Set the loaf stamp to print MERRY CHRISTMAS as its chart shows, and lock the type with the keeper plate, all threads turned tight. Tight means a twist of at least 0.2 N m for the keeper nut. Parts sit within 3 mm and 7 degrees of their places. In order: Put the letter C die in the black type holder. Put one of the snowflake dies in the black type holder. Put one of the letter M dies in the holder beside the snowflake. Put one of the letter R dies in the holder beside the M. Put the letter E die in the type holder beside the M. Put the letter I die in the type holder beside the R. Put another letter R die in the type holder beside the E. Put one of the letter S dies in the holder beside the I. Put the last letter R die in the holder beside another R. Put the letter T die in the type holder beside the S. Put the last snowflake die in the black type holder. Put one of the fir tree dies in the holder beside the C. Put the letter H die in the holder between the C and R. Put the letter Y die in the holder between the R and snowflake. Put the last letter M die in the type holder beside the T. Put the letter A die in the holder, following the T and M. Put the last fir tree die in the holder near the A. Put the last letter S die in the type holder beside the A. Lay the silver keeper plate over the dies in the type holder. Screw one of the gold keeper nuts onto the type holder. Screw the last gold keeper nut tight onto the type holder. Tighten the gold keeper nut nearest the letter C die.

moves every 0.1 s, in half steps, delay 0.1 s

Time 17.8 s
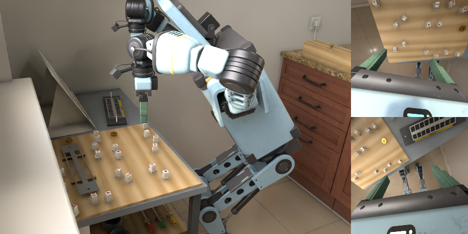C525 R465605598500600501488499599110e476571671 L478616508499600500488500599110e546567470

hold
B499502503
B497506509
B495512518
B492518528
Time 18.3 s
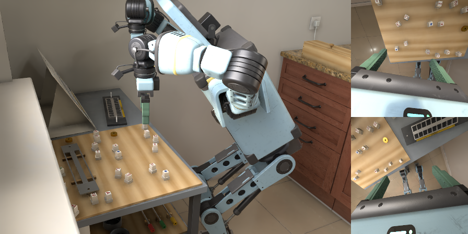C525 R467605593501600501486500599110e475571666 L482616504499600500486500599110e551567467

B489523536
B487527542
B486530548
B484532552
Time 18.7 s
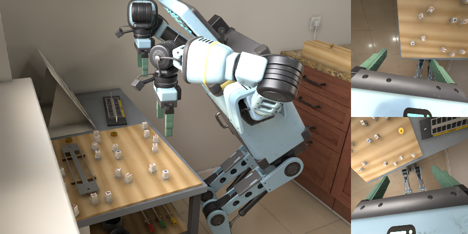C525 R476605569500600501473499596110e475571643 L502616483499600500473500596110e574567455

B483534555
B483534555
B483533554
B484532551
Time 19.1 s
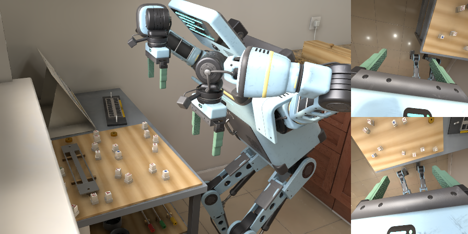C525 R492605539500600501458499591110e479571612 L533617459499600500458499591110e608567443

B486530547
B488526542
B489522535
B492517526
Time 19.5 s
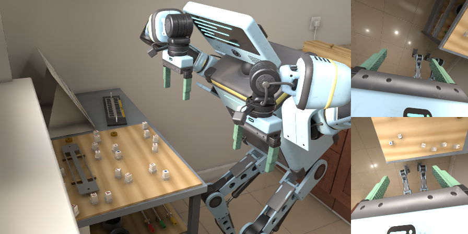C525 R508605519500600501446499584110e485571589 L559617443499600500446499584110e636567438

B495511518
B498505509
hold
hold
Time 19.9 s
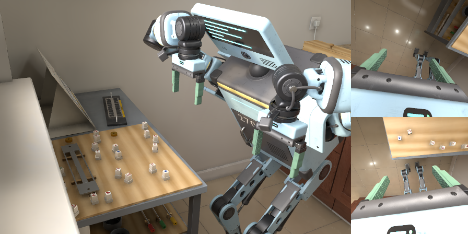C525 R512605514500600501443499582110e487571583 L566616440499600500444499583110e643567438

hold
hold
R496500498500502500460
R485500495500506500460
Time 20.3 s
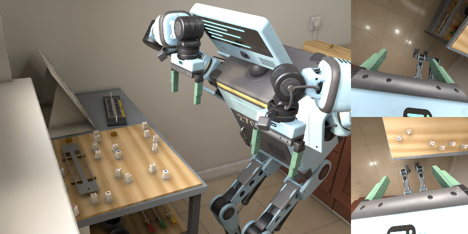C525 R512605514500600501444499583102e487571584 L566616441499600500444499583110e643567438

R462500489500514500460
R441500481500520500460
R424500473500528500460
R414500469500532500472
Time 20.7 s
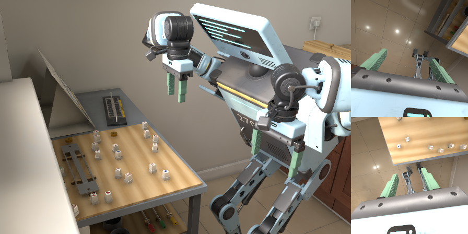C525 R500605510500600501457499590044e487573582 L566616441499600500444500583110e643567438

R410500469498532501500e505504478
R407500469498534501500e509504473
R409500468498534501500e511506462
R409502468500532500500
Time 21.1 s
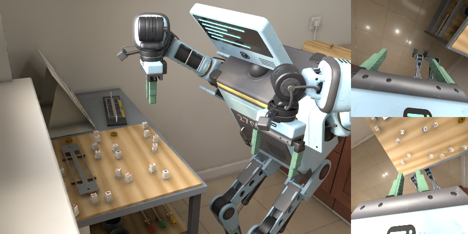C525 R480605503501600500481500598030e488574575 L566616441499600500444500583110e643566438

R415504471498530501500
R421506472499530503500
R433524476499524503500
R444554479499520503500
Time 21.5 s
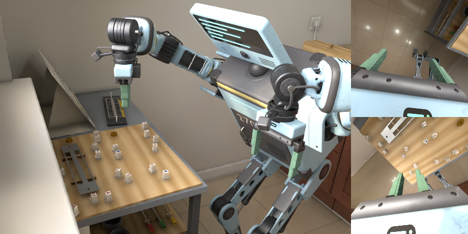C525 R464607497500600500502500600030e493578563 L566616441499600500444500583110e643566438

R458574486498514501500
R479586492500508500500
R492590498
R499590498
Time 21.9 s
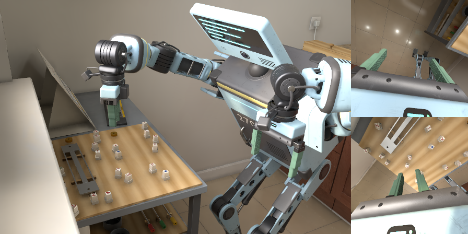C525 R458625495500600500509500600030e488587564 L565616441499600500444499583110e643566438

R500590500
R500590500
R499590498e482534513
R499588498
